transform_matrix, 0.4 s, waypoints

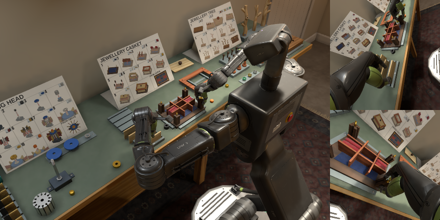R 418 -93 60, -4 -3 -100, 100 -5 -3, 12, tips 15 27 124, 16 61 126, 7 45 63, -10 43 56, -22 42 51. L 371 279 124, -1 -1 -100, -64 77 0, 18, tips 15 -24 124, 15 -70 126, 7 -43 74, -10 -40 66, -22 -39 60. Base. Camera -391 886 1125, 56 -50 -67, -67 -74 -1
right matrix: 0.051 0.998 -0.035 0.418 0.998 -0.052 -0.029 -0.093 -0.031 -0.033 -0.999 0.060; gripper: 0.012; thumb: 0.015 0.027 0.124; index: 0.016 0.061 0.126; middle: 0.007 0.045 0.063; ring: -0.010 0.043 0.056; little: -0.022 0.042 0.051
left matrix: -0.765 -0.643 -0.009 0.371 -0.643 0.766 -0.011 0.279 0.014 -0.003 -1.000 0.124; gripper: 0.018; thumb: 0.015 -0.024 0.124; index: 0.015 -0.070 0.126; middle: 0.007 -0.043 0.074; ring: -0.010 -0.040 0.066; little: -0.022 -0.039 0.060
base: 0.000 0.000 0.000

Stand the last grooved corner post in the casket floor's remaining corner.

right matrix: 0.051 0.998 -0.035 0.418 0.998 -0.052 -0.029 -0.093 -0.031 -0.034 -0.999 0.060; gripper: 0.022; thumb: 0.015 0.021 0.124; index: 0.016 0.071 0.126; middle: 0.007 0.043 0.069; ring: -0.010 0.041 0.061; little: -0.022 0.042 0.054
left matrix: -0.766 -0.643 -0.008 0.370 -0.643 0.766 -0.010 0.279 0.013 -0.003 -1.000 0.124; thumb: 0.015 -0.023 0.124; middle: 0.007 -0.043 0.075; ring: -0.010 -0.040 0.065; little: -0.021 -0.039 0.060
